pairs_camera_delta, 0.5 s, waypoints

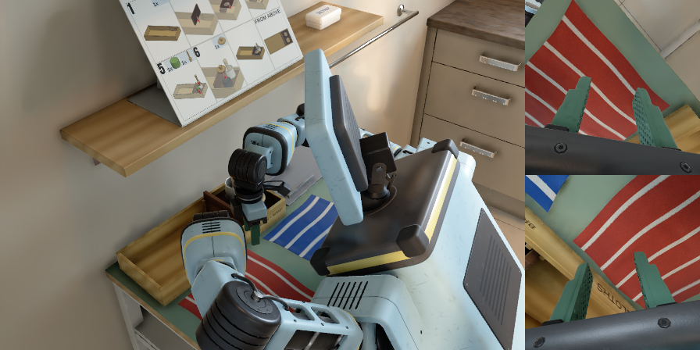R -27 145 1344, 3 79 61, 33 56 -76, 44. L -91 270 1176, 3 79 61, -99 -7 14, 45. Base. Camera 1052, -4 -79 -61

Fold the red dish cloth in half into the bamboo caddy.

R: position x=+51 y=+81 z=+9 rotation rx=-0.9 ry=-21.9 rz=-16.5 | L: position x=-1 y=+41 z=+80 rotation rx=+1.0 ry=+26.1 rz=+20.2 | base forward=+0 left=+0 turn_left=+0.0
